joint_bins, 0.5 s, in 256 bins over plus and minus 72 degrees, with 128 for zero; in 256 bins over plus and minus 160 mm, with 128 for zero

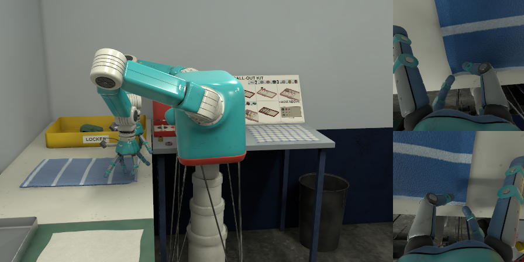R joints 97 46 -97 132 -95 66 54, 303 -123 40, 0 0 -100, -64 -76 0, 26, tips 0 -20 123, 97 0 108, 0 19 123, -95 0 109. L joints 114 43 -115 131 -90 49 54, 308 130 40, 0 0 -100, 64 -76 0, 25, tips 0 19 124, 96 0 109, 0 -20 123, -92 0 112. Torso joints 378. Base. Camera 174 1534 573, -8 -96 -26, -100 8 0

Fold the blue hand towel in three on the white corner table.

131 129 127 130 131 127 53 51 128 128 128 128 128 128 128 128 128 128 128 128 130 129 129 130 130 129 53 51 128 128 128 128 128 128 128 128 128 128 128 128 130 128 128 128
